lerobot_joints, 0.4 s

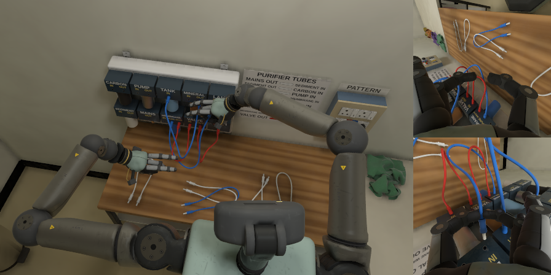R joints 122 0 -121 76 -24 34 105, 602 196 360, 8 57 -81, 4 81 58, 2, tips 0 -12 129, 23 78 145, 0 8 130, -23 78 145. L joints 110 97 -108 117 -65 36 32, 406 344 252, 14 -69 -71, 0 71 -70, 18, tips 0 18 128, 23 -103 129, 0 -17 130, -23 -103 129. Torso joints 774. Base. Camera -131 87 1329, 56 8 -83, 17 -99 2
{"right_j1.pos": 121.7, "right_j2.pos": 0.4, "right_j3.pos": -120.6, "right_j4.pos": 75.9, "right_j5.pos": -24.3, "right_j6.pos": 34.1, "right_j7.pos": 104.9, "right_grip.pos": 1, "right_thumb_x.pos": 0.0, "right_thumb_y.pos": -11.7, "right_thumb_z.pos": 128.7, "right_index_x.pos": 23.0, "right_index_y.pos": 78.3, "right_index_z.pos": 144.9, "right_middle_x.pos": 0.0, "right_middle_y.pos": 7.5, "right_middle_z.pos": 130.5, "right_ring_x.pos": -23.0, "right_ring_y.pos": 77.9, "right_ring_z.pos": 144.8, "left_j1.pos": 110.2, "left_j2.pos": 96.8, "left_j3.pos": -108.3, "left_j4.pos": 116.6, "left_j5.pos": -65.1, "left_j6.pos": 35.7, "left_j7.pos": 32.4, "left_grip.pos": 14, "left_thumb_x.pos": 0.0, "left_thumb_y.pos": 18.3, "left_thumb_z.pos": 128.5, "left_index_x.pos": 23.0, "left_index_y.pos": -102.7, "left_index_z.pos": 129.1, "left_middle_x.pos": 0.0, "left_middle_y.pos": -17.0, "left_middle_z.pos": 130.3, "left_ring_x.pos": -23.0, "left_ring_y.pos": -102.6, "left_ring_z.pos": 128.7, "t1.pos": 773.8, "forward.pos": 0.0, "left.pos": 0.0, "turn_left.pos": 0.0}

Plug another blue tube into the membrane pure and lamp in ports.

{"right_j1.pos": 121.1, "right_j2.pos": 0.0, "right_j3.pos": -121.3, "right_j4.pos": 72.5, "right_j5.pos": -24.4, "right_j6.pos": 36.5, "right_j7.pos": 103.4, "right_grip.pos": 0, "right_thumb_x.pos": 0.0, "right_thumb_y.pos": -2.3, "right_thumb_z.pos": 123.0, "right_index_x.pos": 23.0, "right_index_y.pos": 77.9, "right_index_z.pos": 145.1, "right_middle_x.pos": 0.0, "right_middle_y.pos": -7.7, "right_middle_z.pos": 120.8, "right_ring_x.pos": -23.0, "right_ring_y.pos": 78.6, "right_ring_z.pos": 144.6, "left_j1.pos": 110.2, "left_j2.pos": 96.8, "left_j3.pos": -108.3, "left_j4.pos": 116.6, "left_j5.pos": -65.1, "left_j6.pos": 35.7, "left_j7.pos": 32.5, "left_grip.pos": 14, "left_thumb_x.pos": 0.0, "left_thumb_y.pos": 18.6, "left_thumb_z.pos": 128.6, "left_index_x.pos": 23.0, "left_index_y.pos": -102.8, "left_index_z.pos": 129.4, "left_middle_x.pos": 0.0, "left_middle_y.pos": -17.1, "left_middle_z.pos": 130.2, "left_ring_x.pos": -23.0, "left_ring_y.pos": -102.7, "left_ring_z.pos": 128.6, "t1.pos": 773.8, "forward.pos": -0.1, "left.pos": -0.1, "turn_left.pos": 0.0}
